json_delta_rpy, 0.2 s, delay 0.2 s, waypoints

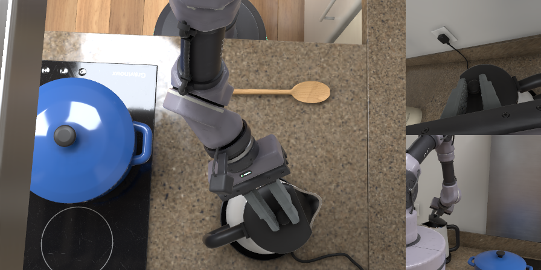R 617 116 268, 59 54 -60, 40 -84 -37, 23. Camera 606 -21 1063, -15 1 -99, -4 100 1

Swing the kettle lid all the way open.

{"arm": {"position": {"x": 4.7, "y": -10.7, "z": 9.4}, "rotation": {"roll": 8.4, "pitch": 3.4, "yaw": -0.3}, "grip": 0.00}}
